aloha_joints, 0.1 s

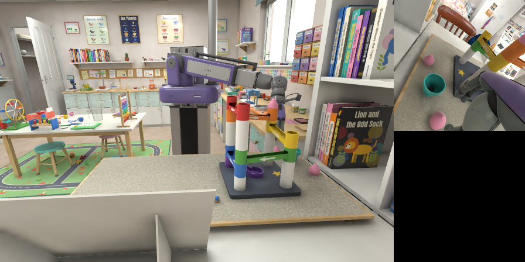R joints -69 79 77 -38 -74 88, 363 506 126, 0 0 -100, 98 -17 0, 50, tips 15 15 122, 24 80 123, 6 80 123, -8 32 78, -18 32 70. Torso joints 695. Base. Camera 1247 318 415, -94 -18 -30, -18 98 -2
[-1.197, 1.375, 0.077, -0.664, -1.295, 1.534, 0.54, 0.015, 0.015, 0.122, 0.024, 0.080, 0.123, 0.006, 0.080, 0.123, -0.008, 0.032, 0.078, -0.018, 0.032, 0.070, 0.695, 0.000, 0.000, 0.000]

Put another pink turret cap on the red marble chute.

[-1.196, 1.339, 0.081, -0.668, -1.265, 1.557, 0.54, 0.015, 0.015, 0.122, 0.024, 0.080, 0.123, 0.006, 0.079, 0.123, -0.008, 0.032, 0.078, -0.018, 0.032, 0.070, 0.695, 0.000, 0.000, 0.000]
